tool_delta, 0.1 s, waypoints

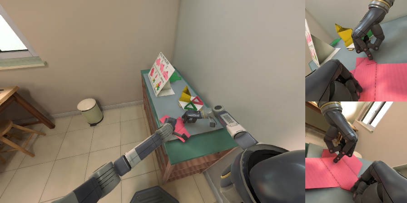R 237 650 451, -36 93 3, -88 -34 34, 0, tips 21 44 80, 17 48 124, 6 43 74, -10 40 66, -22 38 60. L 143 650 402, 16 96 21, -36 25 -90, 0, tips 21 -44 80, 18 -44 123, 6 -43 75, -10 -40 66, -22 -39 59. Base. Camera 675, 0 70 72, 100 0 0

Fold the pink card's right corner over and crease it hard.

R492510487502500500500t500500500i500501500m500500501r500499501l500500500 L499503506499500500500t500500500i502510495m500500500r500500500l500500500 B500500500
